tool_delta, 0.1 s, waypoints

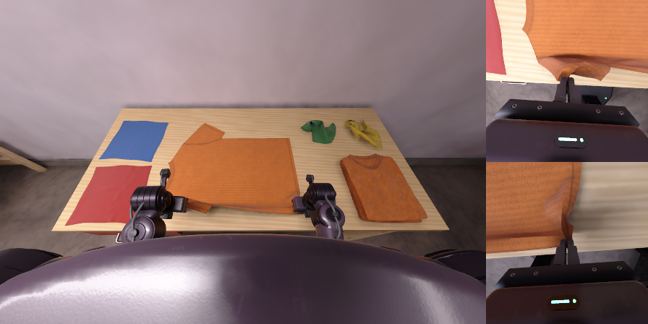R 246 698 186, 0 100 0, 100 0 0, 3. L -242 597 177, -5 98 21, 100 6 -4, 4. Base. Head 0 58. Camera 1567, 0 85 53, 100 0 0

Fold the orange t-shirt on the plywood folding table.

R497500499499500500497 L496500498500500500501 B517500500 E502499
